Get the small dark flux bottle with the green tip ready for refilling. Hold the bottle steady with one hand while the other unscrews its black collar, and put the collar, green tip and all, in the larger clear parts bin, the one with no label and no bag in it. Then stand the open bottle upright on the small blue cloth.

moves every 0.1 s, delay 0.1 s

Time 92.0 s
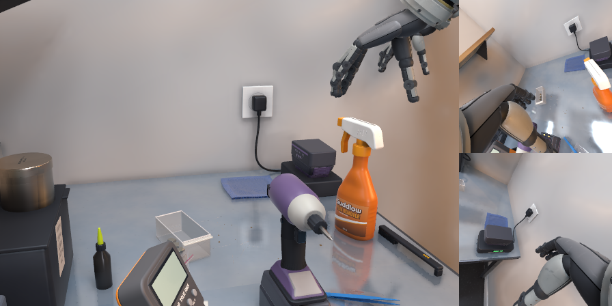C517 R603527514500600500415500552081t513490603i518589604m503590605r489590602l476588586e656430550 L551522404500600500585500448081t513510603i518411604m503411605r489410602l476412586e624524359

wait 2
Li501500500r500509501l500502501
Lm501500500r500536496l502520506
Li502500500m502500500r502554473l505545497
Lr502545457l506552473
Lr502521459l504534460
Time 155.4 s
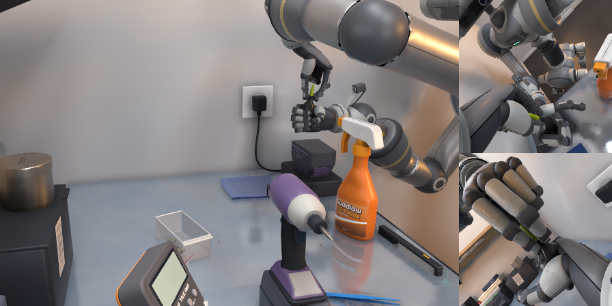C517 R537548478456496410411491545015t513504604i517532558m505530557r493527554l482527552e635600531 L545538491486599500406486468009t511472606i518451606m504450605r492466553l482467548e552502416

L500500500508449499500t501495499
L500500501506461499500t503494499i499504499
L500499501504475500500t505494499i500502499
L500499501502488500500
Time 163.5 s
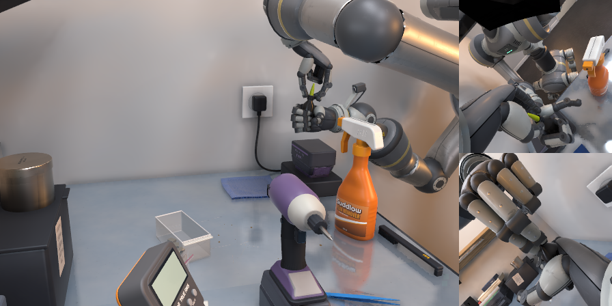C517 R537548478455497411411491545015t513503604i517532558m505530557r493527554l482527552e635600531 L545538490487599500401487491014t510473603i516444607m505448604r492466554l482467548e551501419

Lm500494501r500500501l500500501
Ll500500501
Li501501500
hold
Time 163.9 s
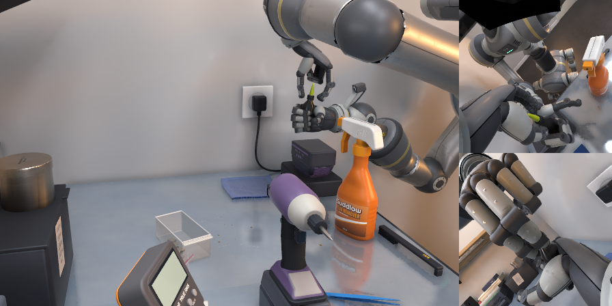C517 R537548478456497410411491544015t513504604i517532558m505530557r493527554l482527552e635600531 L545538490487599500401487491030t512482605i519439606m505439605r492466555l482467550e551501419

hold
Lt501496500i500503500m501502500
L501500501t501494500i500506500m501504500
Li500506500m500504500
Lt500495500i500506500m500505500
Lt500496500i500506500m500505500
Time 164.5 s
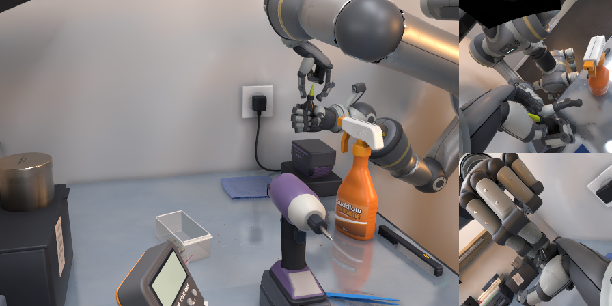C517 R537548478456497410411491544015t513503604i517532558m505530557r493527554l482527552e635600531 L545538490487599500401487491021t513477605i520444606m506443605r492466555l482467550e551501419

Lt500495500i500506500m500505500
Lt500495500i500506500m500505500
Lt500500499i500507499m500505500
Li500507499m500505500
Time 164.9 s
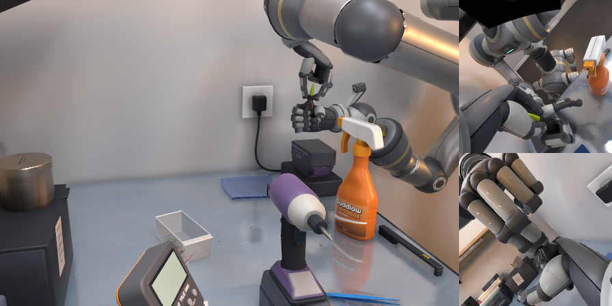C517 R537548478456497410411491545015t513504604i517532558m505530557r493527554l482527552e635600531 L545538490487599500401487491011t513474605i520451606m505448605r492466555l482467550e551501419

Lt500497499i500502499m500501500
L500500500501496500500t501489498i499503499m500501499
L500500500503477501500t501483496i498504498m500503498r500500498l500500498
L500500500506457500500t501482494i498507497m499506497l501500498
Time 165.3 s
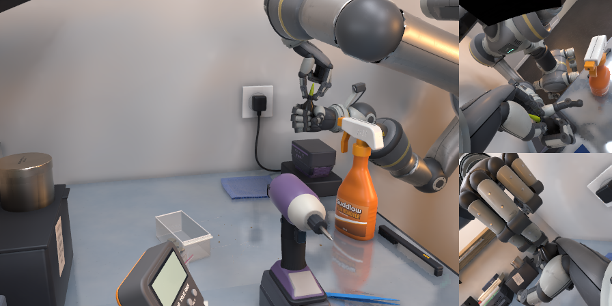C517 R537548478456497410411492544015t513504604i517532558m505530557r493527554l482527552e635600531 L545538491487599501402487489009t513474605i520453606m505451605r492466555l482467550e551501418

L501499499507449500500i498508497r500500497
L501499500507447500500t502484495m499508496l501500498e518513461
L500500501508446500500t503485495i498508497r500500498
L500500500508447499500r500500498l500500498
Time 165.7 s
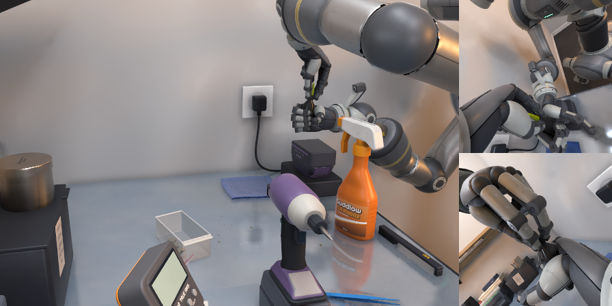C517 R537547478456497410411491544015t513503604i517532558m505530557r493527554l482527552e635600532 L545537490486599500434490425007t512471604i520454606m505450605r492466552l483467548e558505403

L500499500507450499500
L500499501507454500500r499500498l500500498
L500500501506455500500
L500500500506455499500r500500498l500500498
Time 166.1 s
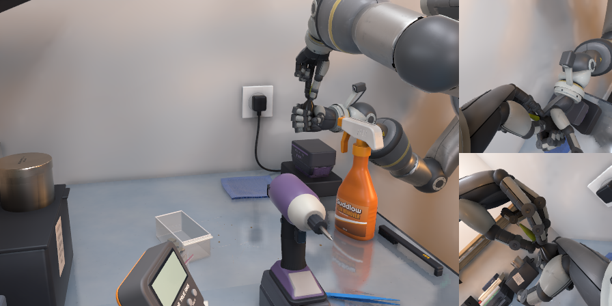C517 R537548478456497410411491544015t513504604i517532558m505530557r493527554l482527552e635600531 L545537491486599500505501400007t513471604i520454606m505450605r492467550l483467546e565508392

L500499500506455499500
L499499500507454500500
L499500500507453500500
L500500500507450500500r499499499l500499500
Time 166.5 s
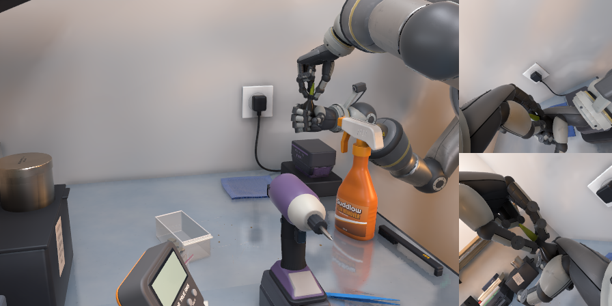C517 R537548478456497410411491544015t513504604i517532558m505530557r493527554l482527552e635600531 L545537491486599500567509426007t513471604i520454606m505450605r492467549l482467544e566502394

L500500500507447499500
L500499501508446499500e491462550
L500500500508446500500
L500500499507446500500
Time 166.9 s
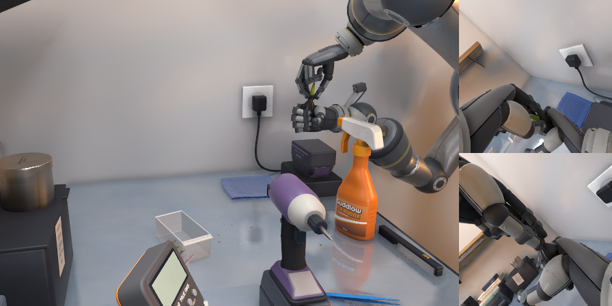C517 R537547478455497411411491545015t513504604i517532558m505530557r493527554l482527552e635600531 L545537491487599501599513497007t513471604i520453606m505450605r491466548l482466544e562486411

L500500499506449500500r500499499l500499499
L500499500504467500500e498492527
L500500500502488500500
L500500499
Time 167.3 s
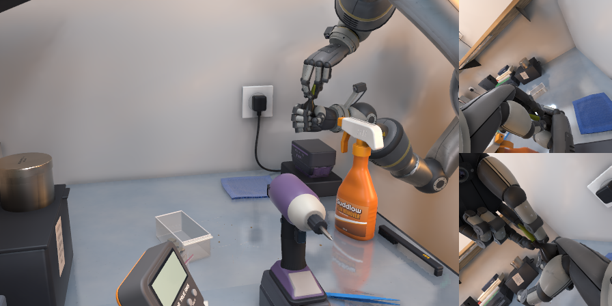C517 R537548478455497411411491545015t513504604i517532558m505530557r493527554l482527552e635600531 L545537491486599500578511562007t513471605i520453606m505450605r491465547l482465543e561477429

hold
Lt500488496i499507497m500506497r500499500
Lt500495499i500503499m500502499
Lt500501500i500499500m500499500r500501500
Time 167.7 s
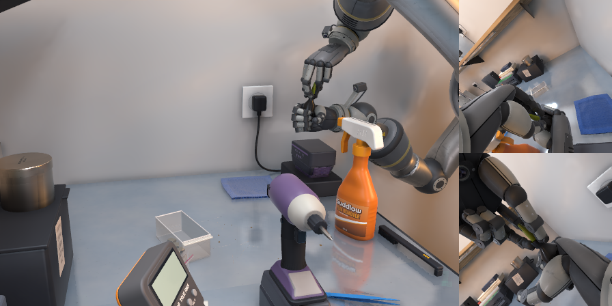C517 R537547478455497411411491545015t513504604i517532558m505530557r493527554l482527552e635600531 L545537491486599500577511563007t513471605i520453606m505450605r491465547l482465543e561477430

Lr500501500
Li499499500m500499500
Lt500500499i499499500m500499500
Lt500502500i499498500m500497500
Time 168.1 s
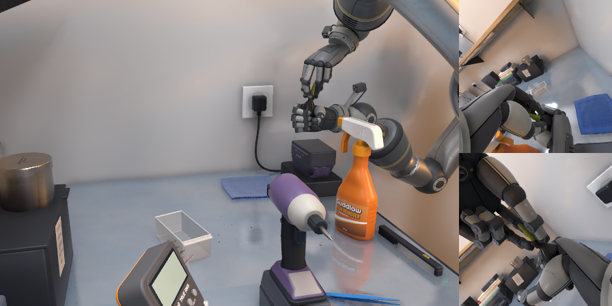C517 R537548478455497411411491545015t513504604i517532558m505530557r493527554l482527552e635600531 L545537491486599500577510563011t513473605i520451606m505449605r492465547l482465543e561477430

Lt500506500i500493499m500494500r500500501l500500501
Li500492499m500495500r500501503l501502502
Lt500503500m500498500r500501506l500502504
L500500500500502500500i500498500l500501503
L500500500497520500500t500499500l500500502
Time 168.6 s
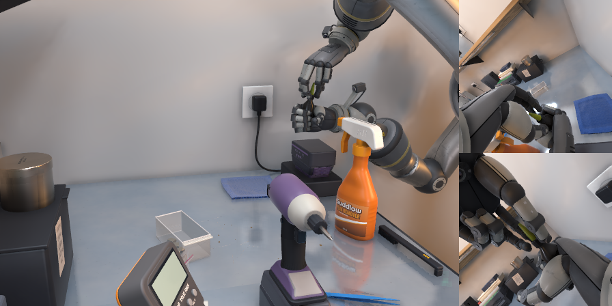C517 R537548478455497411411491545015t513504604i517532558m505530557r493527554l482527552e635600531 L545537491486599500577510563023t513479605i520443605m505444605r492466550l482467545e561477429

L500500500494542500500r500500502l500499503
L500500499493552500500i500501500r500500502e502523452
L500500499493553500500m501500500l500500501
L500501500493553500500l500500501
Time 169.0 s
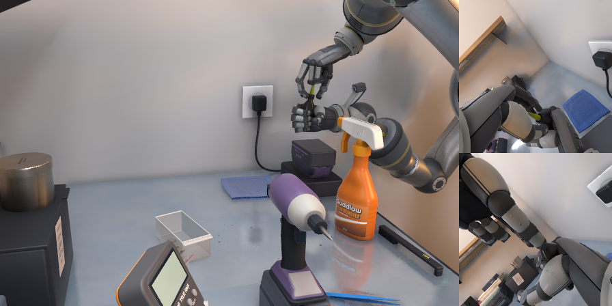C517 R537547478456497410411491544015t513503604i517532558m505530557r493527554l482527552e635600531 L545537491487599500598513515021t513478605i520443605m505444605r492467554l482466548e562483416

L500500500493553500500r500500501l501501501
L500500500493551501500e508541460
L499500500493548501500
L499500500493547500500
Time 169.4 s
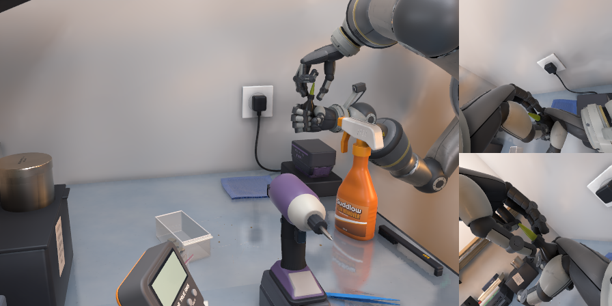C517 R537548478456497410411491544015t513504604i517532558m505530557r493527554l482527552e635600531 L545537491487599500578511439021t513478605i520444605m506444605r492467555l482467550e565499396

L500499500494546500500
L500500500494545500500
L500501500494545501500
L500501500494545501500e490500511
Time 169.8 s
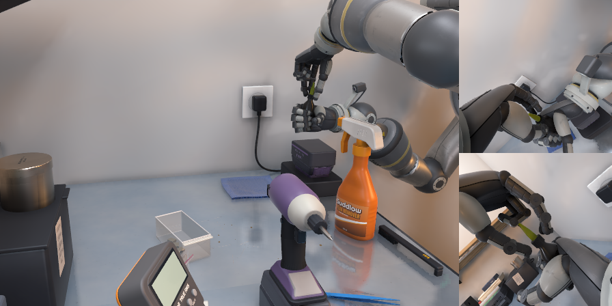C517 R537548478456497410411491544015t513504604i517532558m505530557r493527554l482527552e635600531 L545537491487599500520503402021t513478605i520444605m506444605r492467555l482467550e567506392

L500500500493548500500
L500500500493552500500
L500500500493554501500
L501500500493554501500
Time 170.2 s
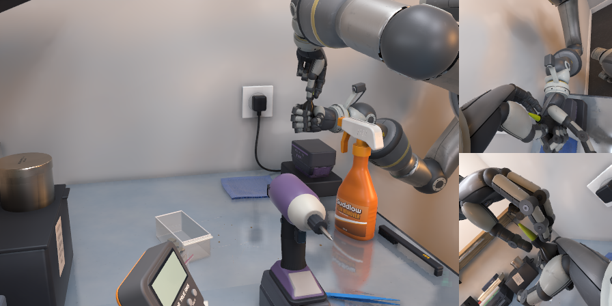C517 R537548478456497410411492545015t513504604i517532558m505530557r493527554l482527552e635600531 L545537491487599500449493414021t513478605i520444605m506444605r492467555l482467550e561504399

L500500501493554500500e481491541
L500500501493552500500
L500500500495535500500
L500500500498514500500
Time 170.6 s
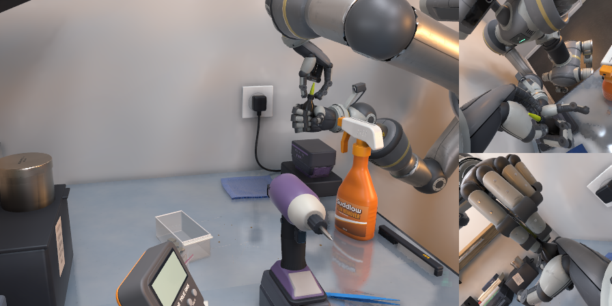C517 R537548478456497410411492545015t513504604i517532558m505530557r493527554l482527552e635600531 L545537491487599501403487479021t513478605i520444605m506444605r492467555l482467550e553499416

L500500499
hold
Lt500498500
Lt500495500i500504500m500504500
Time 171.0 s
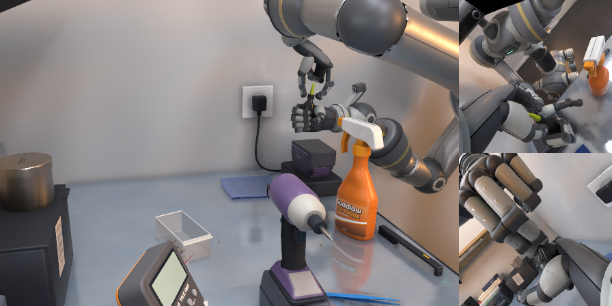C517 R537548478456497410411491545015t513504604i517532558m505530557r493527554l482527552e635600531 L545537491487599501401487492021t513478605i520444605m506444605r492467555l482467550e552499419

Lt499494500
Lt499495500i500505500m500504500
Lt500499500i500505500m500504500
Li500505500m500504500
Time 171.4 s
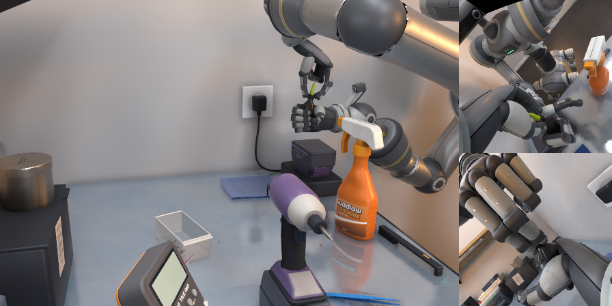C517 R537548478456497410411491545015t513504604i517532558m505530557r493527554l482527552e635600531 L545537491487599501401487491013t513473605i520448605m506448605r492467555l482467550e552498419

Li500505500m500505500
Li500505500m499500500
Lt500492498i500502499m499501499
Lt501486496i499503498m499503498r500500498l500500498
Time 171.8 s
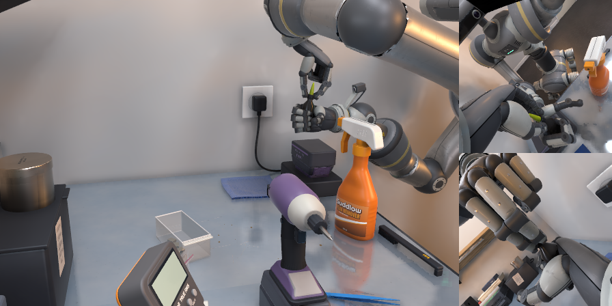C517 R537548478456497410411491545015t513504604i517532558m505530557r493527554l482527552e635600531 L545537491487599501401487491010t513475605i520452606m506451606r492467555l482467550e552498419

Lt501486496i499504498m500505498
Lt501488496r500500497
Lt501489497i499506498l501500498
Lr500500498
L500500500500498500500r500500498l501500498
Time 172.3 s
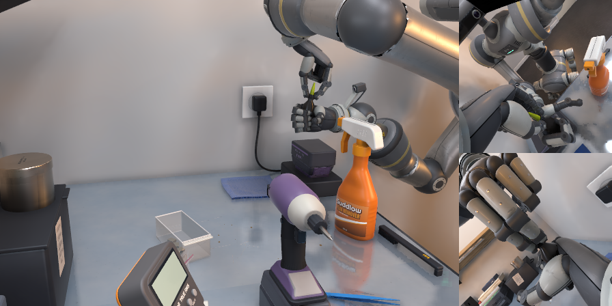C517 R537548478456497410411491545015t513503604i517532558m505530557r493527554l482527552e635600531 L545537491487599501401487491008t513472604i520452605m505451605r492467553l482467548e552498419

L500500500502481500500
L501500499505460500500t501488496m500506498r500500498l500500498
L501500498507449500500i498506498r500500498
L500500499508447500500t502487496m500506497r500500498l500500498
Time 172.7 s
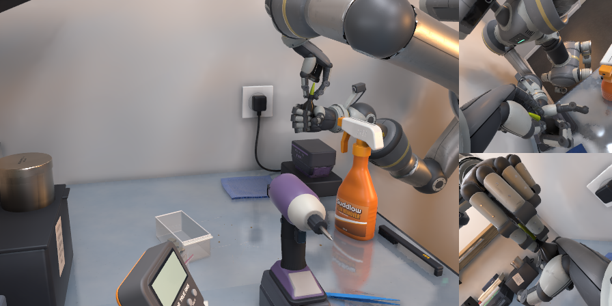C517 R537548478456497410411491544015t513504604i517532558m505530557r493527554l482527552e635600531 L545537491486599500409487461008t512472605i520452605m505451605r492467551l483467545e554500412

L500500500508447500500t503485495i498507497m499507496r500499498l500499499e519514463
L500500500507447500500m499508496l500499499
L500500500507449500500
L501499500507453499500m500507497r500499499l500499499
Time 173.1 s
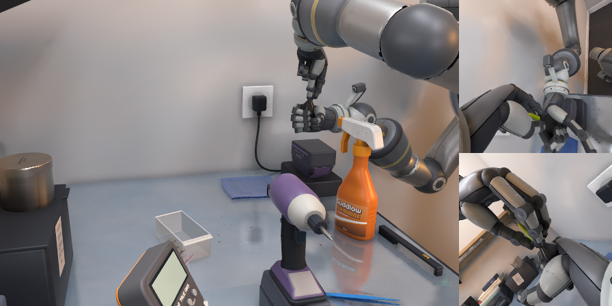C517 R537548478456497410411491544015t513504604i517532558m505530557r493527554l482527552e635600531 L545537490486599500466495406007t512472605i520452605m505451605r492466548l482466544e563505396

L501500500507455499500
L500500500506455500500
L500500500506455499500
L500500500506454499500r499499499e497482511
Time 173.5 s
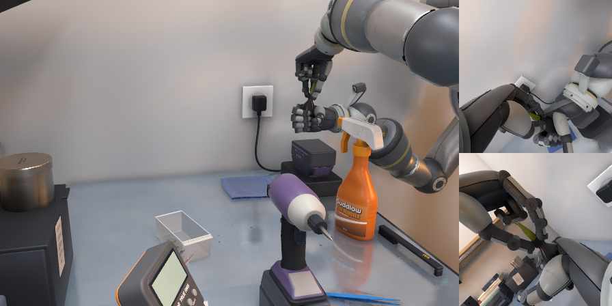C517 R537548478456497410411491545015t513504604i517532558m505530557r493527554l482527552e635600531 L545537490486599500535505406007t512471605i520452605m505451605r492465548l482465543e568505391

L500500500506453500500
L500500500507451500500
L500500500507448500500e492460541
L500500500508446499500
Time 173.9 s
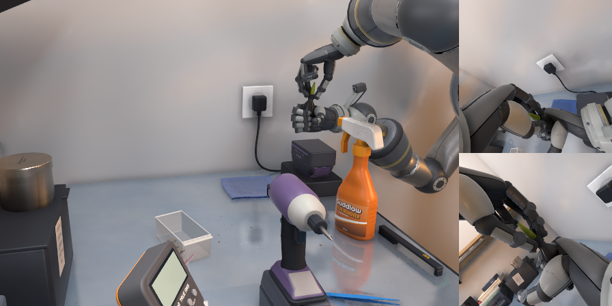C517 R537548478455497411411491545015t513504604i517532558m505530557r493527554l482527552e635600531 L545537490486599500587512453007t513471605i520452605m505451605r491465547l482465543e566493399

L500500501508446499500
L500499500507446500500
L500499500507447500500e497480548
L500500500505463500500
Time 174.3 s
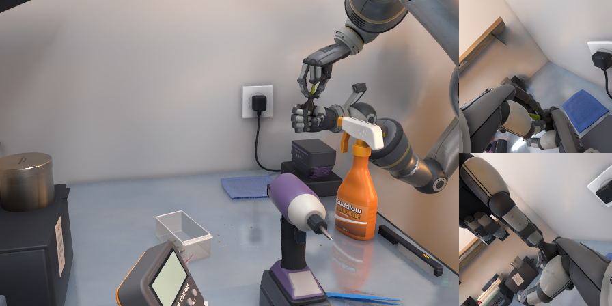C517 R537548478455497411411491545015t513504604i517532558m505530557r493527554l482527552e635600531 L545537491487599500593513533007t513471605i520452605m506451605r491465547l482465543e564477422

L500501500502485500500
hold
hold
L500500500500500500500t501487495r500499500
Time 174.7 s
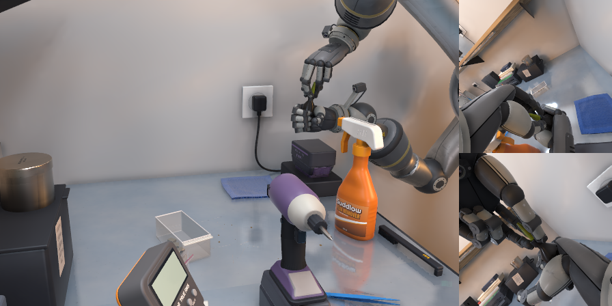C517 R537548478455497411411491545015t513504604i517532558m505530557r493527554l482527552e635600531 L545537491486599500577511563007t513471605i520452605m506451605r491465547l482465543e563474430

Lt501494498i499503499m500503499
Lt500501500i500499500m500499500r500501500
Lr500501500
Li500499500m500499500
Lt500501500i500499500m500499500
Lt500502500i500498500m500498500
Lt500505500i500494500m500495500r500500501l500500501
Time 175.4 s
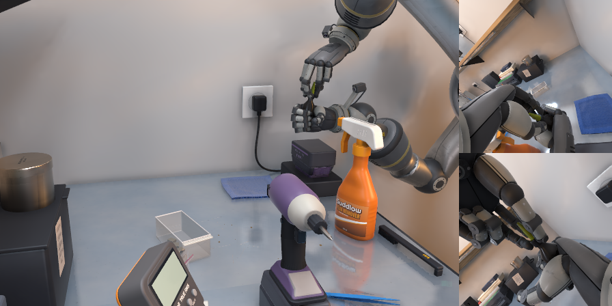C517 R537548478455497411411491545015t513503604i517532558m505530557r493527554l482527552e635600531 L545537491486599500577511563012t513474605i520449605m506449605r491465547l482465543e563474430

Li500494500l501502502
Lt500502500i500496500r500501505l500502504
Lr500501504l500501503
hold
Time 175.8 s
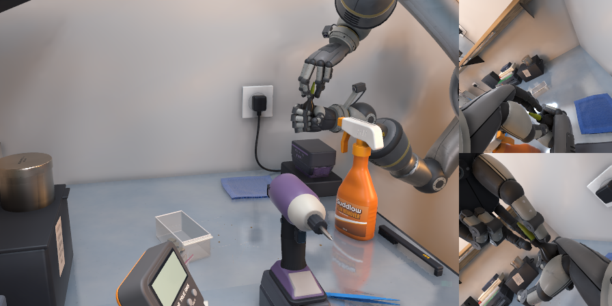C517 R537548478456497410411491545015t513504604i517532558m505530557r493527554l482527552e635600531 L545537491486599500577511563021t513478605i520444605m506444605r492466550l482467545e563474430

L500500500500501500500r500500504l500500501
L500500500498516500500l500500501
L500500500495538500500
L500500499494551500500l501500501e501523454
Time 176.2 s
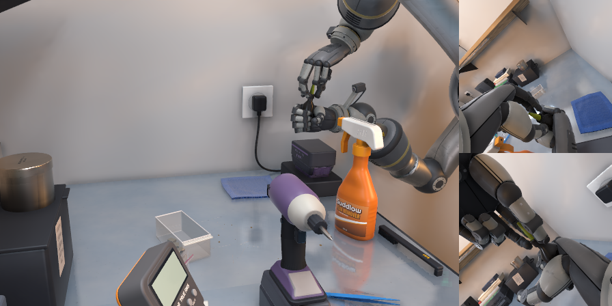C517 R537548478456497410411492544015t513504604i517532558m505530557r493527554l482527552e635600531 L545537491487599500587512548021t513477605i520444605m506444605r492466554l482467547e563475428

L500500499493553500500r500500501l501500501
L500500500492553500500l500500501
L500500500492554500500l500500501
L500500499493552501500l500500502
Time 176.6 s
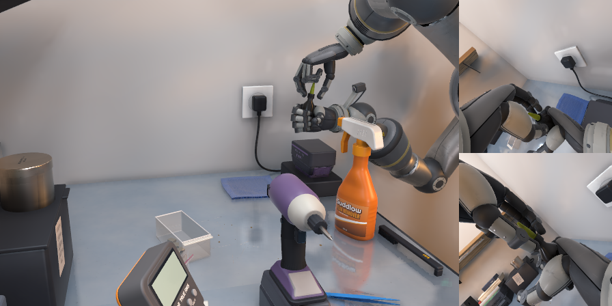C517 R537548478456497410411491544015t513503604i517532558m505530557r493527554l482527552e635600531 L546537491487599500594512468021t513477605i520444605m506444605r492466555l482467548e565487406

L500501499494549501500e506539469
L500500500494547500500
L499500500493545500500
L499500500494542501500
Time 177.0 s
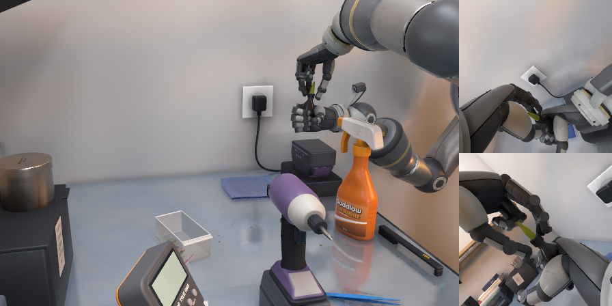C517 R537548478456497410411491544015t513504604i517532558m505530557r493527554l482527552e635600531 L546537490487599501547507412021t513477605i520444605m506444605r492466556l482467550e567503392

L500500501497526501500
L500500500499509500500
hold
hold
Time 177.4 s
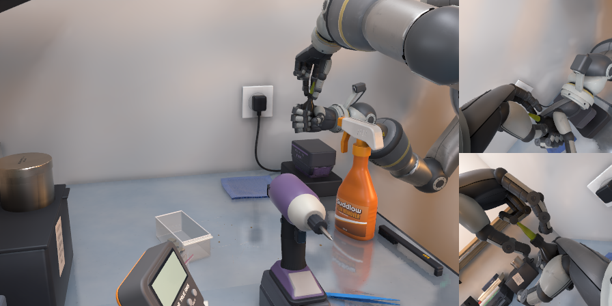C517 R537548478456497410411491544015t513504604i517532558m505530557r493527554l482527552e635600531 L546537491487599501517503402021t513477605i520444605m506444605r492466556l482467550e567505391

hold
L500500500
Lt500495500i500504500m500503500
Lt500494500i500505500m500505500
Lt499494500i500505500
Lt499494500i500506500m500505500
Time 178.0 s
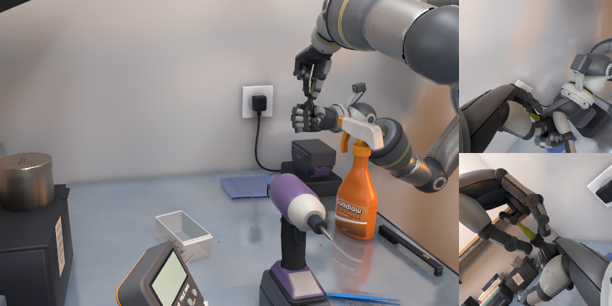C517 R537548478456497410411491544015t513504604i517532558m505530557r493527554l482527552e635600531 L545537491487599500517503402013t513473605i520447605m506448605r492466556l482467550e567505391

Lt500499500i500505500m500505500
Li500506500m499500500
Lt500495499i499502500m500502499
Lt500488497i499503499m499504498r500500499l500500499
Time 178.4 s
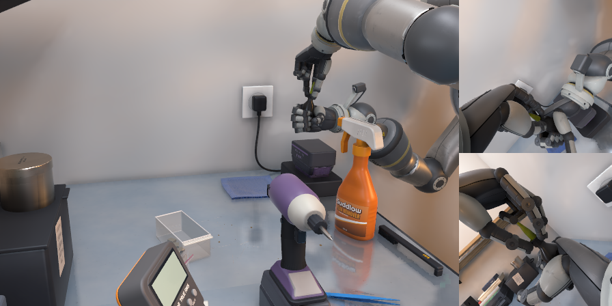C517 R537548478456497410411491544015t513504604i517532558m505530557r493527554l482527552e635600531 L545537491487599501517503402010t513473605i521452606m505449606r492466556l482467550e567505391

Lt501483495i498505498m500507497r500500497l501500498
Lt501486495
Ll501500498
Li499505498r500500498l500500498
L500500500501490500500r500500498
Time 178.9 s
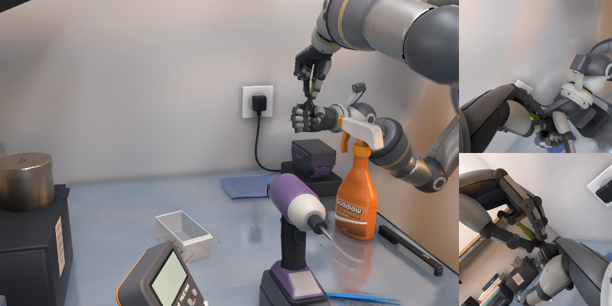C517 R537548478456497410411492544015t513503604i517532558m505530557r493527554l482527552e635600532 L545537491487599500517503402007t513471605i520452606m506449606r492466553l483467548e567505391

L500500500504472500500e501498501
L500500500505459500500t500488496r500500498l500500498
L500500500506455500500
L500499500507453500500e495473520
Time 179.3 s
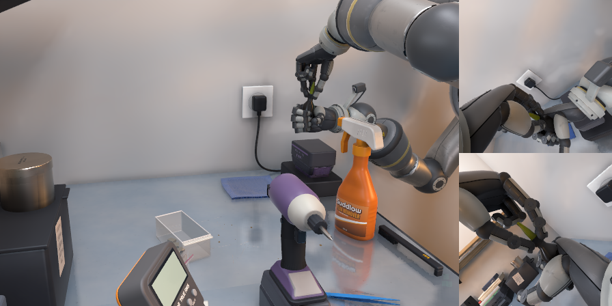C517 R537548478456497410411492544015t513504604i517532558m505530557r493527554l482527552e635600531 L545537491487599500552507415007t513471605i520452606m506449606r492466551l482467546e567503392

L500500500507451500500r500499498l500499498
L500500501507450500500
L500500501507448499500
L500498500508446499500e496465551
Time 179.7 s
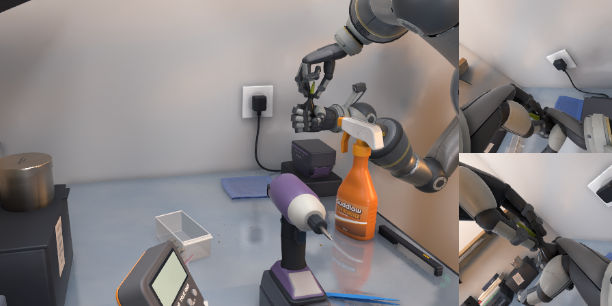C517 R537548478456497410411491544015t513504604i517532558m505530557r493527554l482527552e635600531 L545537491486599500595513472007t512471605i520452606m506449606r492466549l482466544e565488405

L501497499508446500500t501488496i499505498r500499499l500499499
L500498500507447500500t501487496i499506498
L500498500505463500500t501488496i499505498e499489531
L501499500502485501500t501486496i499506498m499508497r499499499
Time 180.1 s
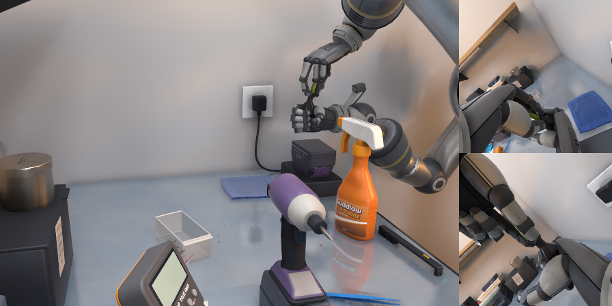C517 R537548478455497411411491545015t513504604i517532558m505530557r493527554l482527552e635600531 L546536491487599500585511552007t512471605i520452605m506449606r492465548l482465543e564474427

Lt501488496i499505498m499507497
L500500500500500500500
hold
L500493500
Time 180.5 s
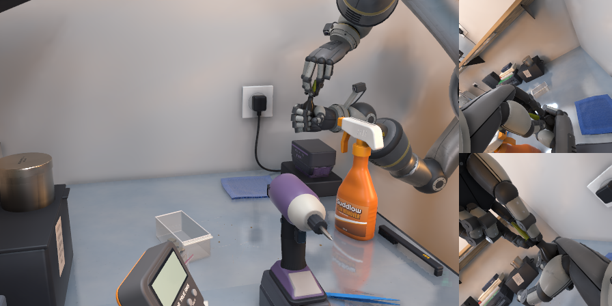C517 R537548478456497410411491545015t513504604i517532558m505530557r493527554l482527552e635600531 L546535491486599500577511563007t512470605i521453605m505449606r491464547l482465543e564474430

L501482499500499499500
L491484489500493498500
L475496477500486497500
L465508470501484496500e493516481
